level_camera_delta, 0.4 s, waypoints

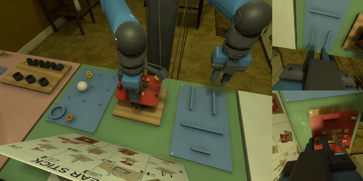R -25 424 326, 0 100 1, 21 -1 98, 29. L 267 411 365, 0 100 0, -96 0 29, 24. Base. Camera 558, -4 77 63, 100 6 0

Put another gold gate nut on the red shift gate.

R499502499499581500515 L500500500
